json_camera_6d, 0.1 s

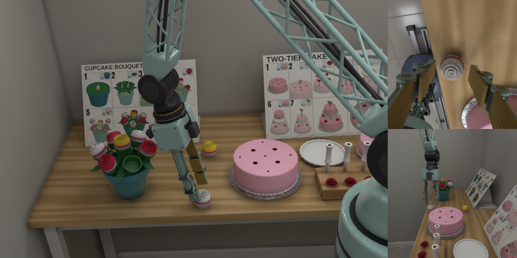R 10 166 1352, 30 85 44, 28 -52 81, 66. Base. Camera 930, -7 -85 -53
{"arm": {"position": [0.010, 0.166, 1.352], "rotation": [-0.911, 0.117, 0.396, 0.283, -0.521, 0.805], "gripper": 0.066}, "base": [0.000, 0.000, 0.000]}

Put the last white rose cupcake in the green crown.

{"arm": {"position": [0.016, 0.183, 1.360], "rotation": [-0.912, 0.114, 0.394, 0.282, -0.523, 0.804], "gripper": 0.066}, "base": [0.000, 0.000, 0.000]}
